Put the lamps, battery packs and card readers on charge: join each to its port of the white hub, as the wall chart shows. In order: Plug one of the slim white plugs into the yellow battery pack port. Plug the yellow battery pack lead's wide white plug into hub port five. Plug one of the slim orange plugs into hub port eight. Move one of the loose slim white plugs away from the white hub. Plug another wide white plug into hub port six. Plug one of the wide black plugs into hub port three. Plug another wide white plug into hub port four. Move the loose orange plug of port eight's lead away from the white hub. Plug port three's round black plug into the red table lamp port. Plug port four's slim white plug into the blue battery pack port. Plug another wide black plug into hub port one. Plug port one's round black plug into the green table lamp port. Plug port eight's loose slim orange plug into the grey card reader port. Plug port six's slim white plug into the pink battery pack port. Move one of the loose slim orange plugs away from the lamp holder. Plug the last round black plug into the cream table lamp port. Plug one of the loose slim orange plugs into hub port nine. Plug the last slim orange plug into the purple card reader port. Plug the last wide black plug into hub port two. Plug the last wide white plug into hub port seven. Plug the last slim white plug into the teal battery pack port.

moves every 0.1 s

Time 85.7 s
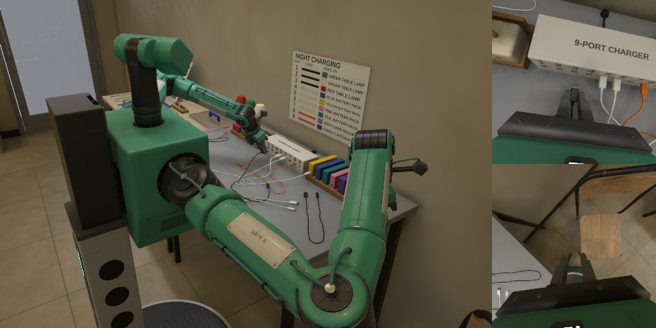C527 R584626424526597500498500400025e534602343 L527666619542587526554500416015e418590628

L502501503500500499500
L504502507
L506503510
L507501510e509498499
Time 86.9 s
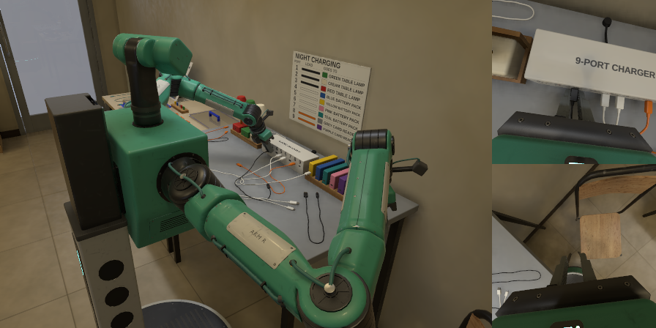C527 R583626424526597500498500400025e534602343 L534667625541587526554499416015e424590627

hold
hold
hold
L507499506
L509499507
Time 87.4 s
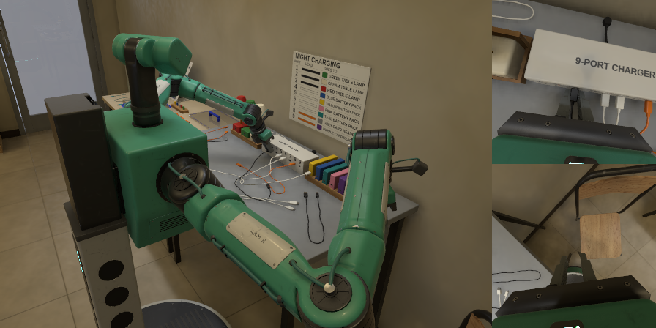C527 R583626424526597500498500400025e534602343 L534667625541588525554499416015e424590627

L510499507
hold
hold
L505499505
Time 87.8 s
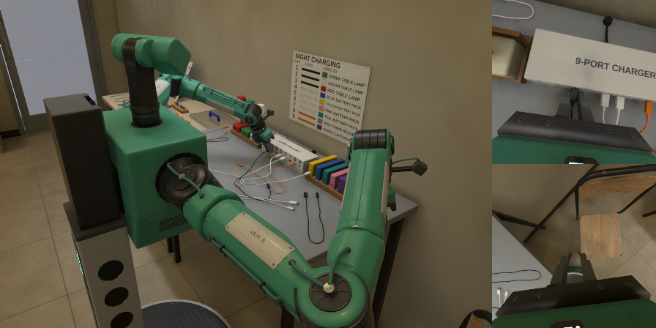C527 R583626424526597500498500400025e535602343 L534667625540588525554499416015e425590627

L501499502
L499499500
L498499499
hold
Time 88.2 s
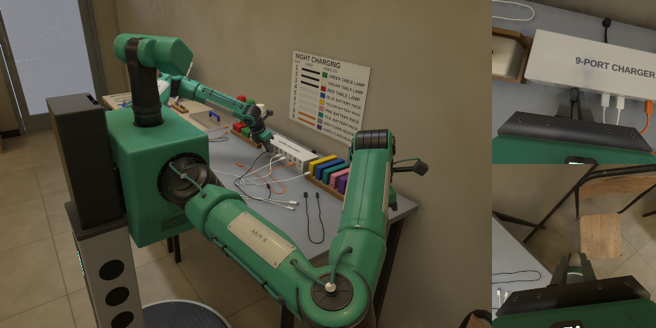C527 R584626424525597500497500400025e534602343 L534667625542587526554499416015e423590627

L499498499
hold
hold
L499498499500501499510
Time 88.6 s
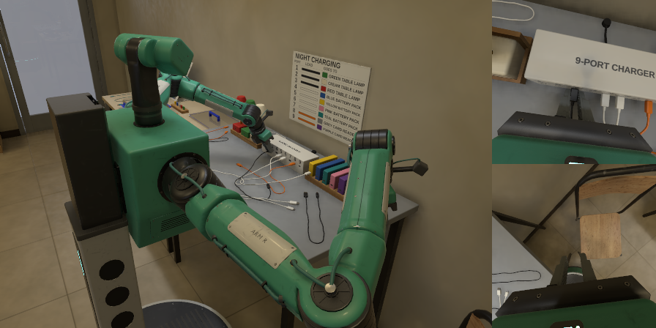C527 R584626424526597500497500400025e534602342 L534667625543587526554499416015e423590627

L498498499500500499507
L498499499500500500500
hold
L499498500
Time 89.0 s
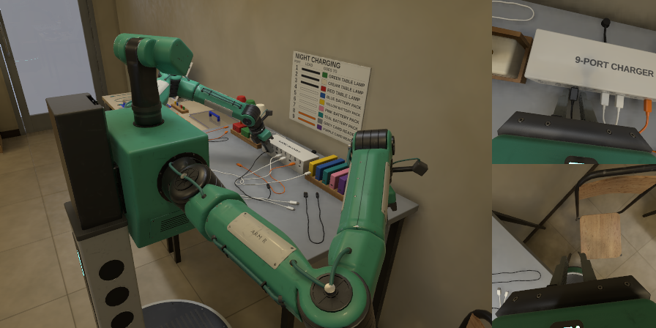C527 R584626424526597500497500400025e534602342 L534667625543587526553499415022e423591627

L498494499e501494499
L497488496
L496482491501501500500
L497480482501504500500
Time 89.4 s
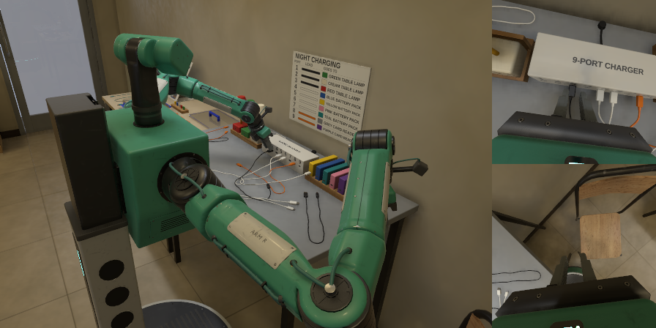C527 R584626424526597500497500400025e534602342 L533662622543586526552500415022e422588627

L500481470500507500500
L504486457500510500500
L508492447500513500500e516494497
L511497441500515500503e524492495
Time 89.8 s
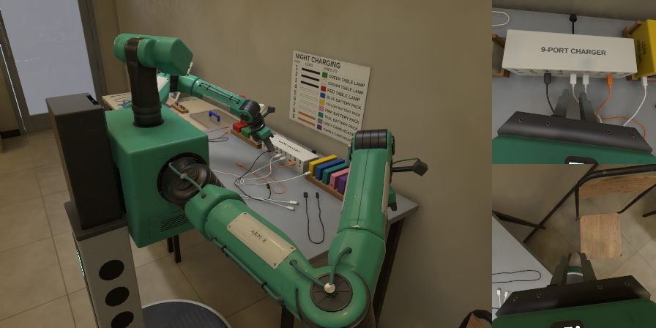C527 R583626424526597500497500400025e534602342 L534657603547586519538500408022e424585626

L513499438500516500500e529494494
L513500436500516500500e532496493
L513500437500516500500e535497491
L513499436499516500500e537497489
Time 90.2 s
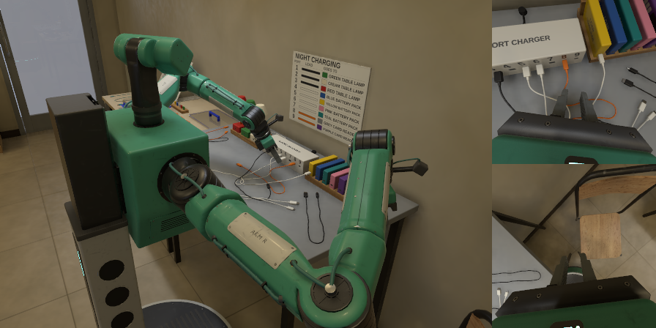C527 R584626424526597500497500400025e534602343 L540658577550586509516501401025e437583623

L512500437499516500500e538498487
L512500436500516500503e540499485
L512500437500516499500e540499483
L512500438500516499500e540499481
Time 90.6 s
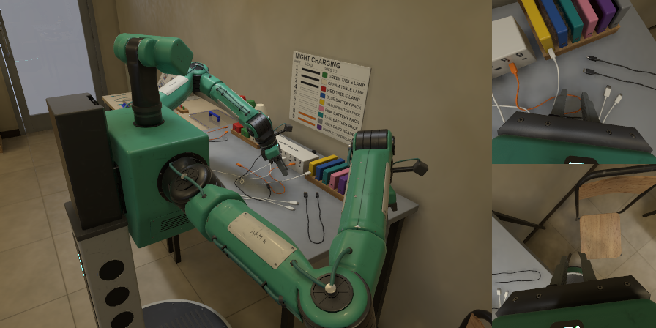C527 R584626424526597500497500400025e534602342 L544658550550586497493501400028e453582616

L511501441499515500500e539501479
L509504448499513500500e535504480
L507508459500511500500e529505482
L505509472500507499500
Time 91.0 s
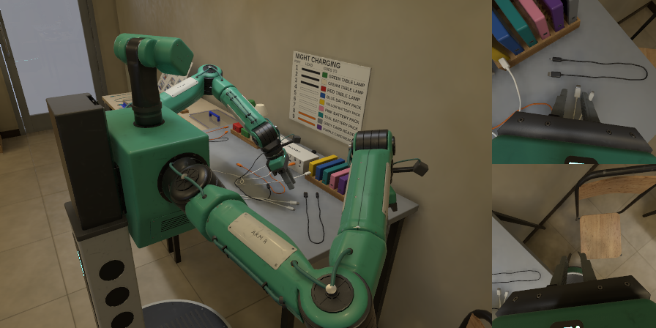C527 R584626424525597500497500400025e534602343 L548661530549587489476501403028e467582608

L502509484500504500500
L500507493
L499504498
L499502500
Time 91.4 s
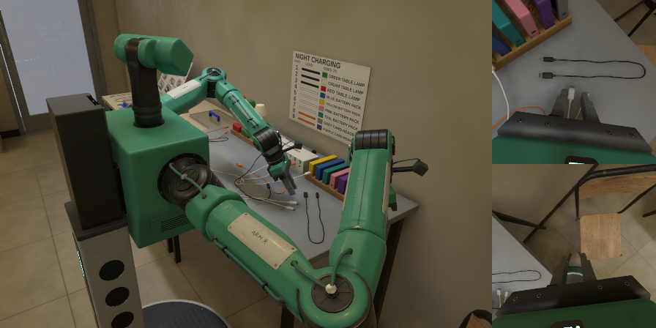C527 R584626424526597500497500400025e534602343 L548663527548587487474501403028e470584605

hold
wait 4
L498499501
hold
hold
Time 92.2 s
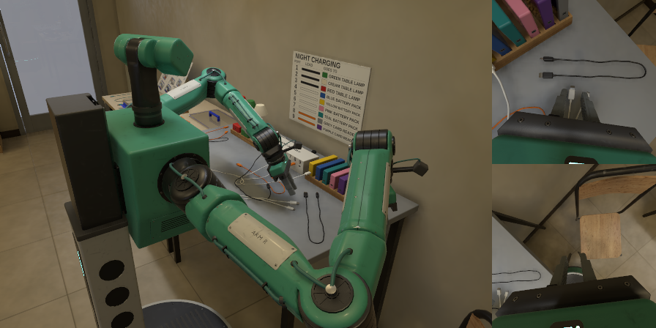C527 R584626424526597500497500400025e534602343 L548664527548587487474501403028e470585605

hold
L499506501499500499497
L499514502499499499500
L499522502
L499525501500499500500
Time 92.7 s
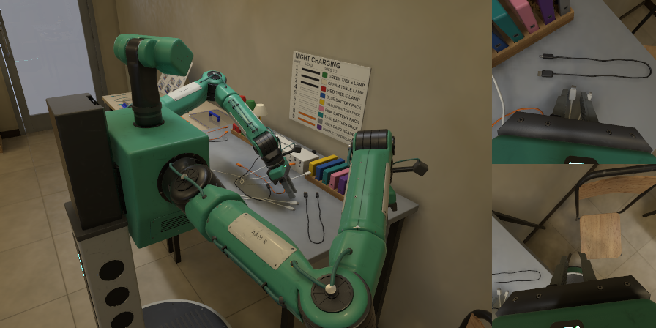C527 R584626424526597500497500400025e534602343 L548669528549586487475500403025e471589606

L499522500e505514499
L498515500e505509497
L498508500
hold
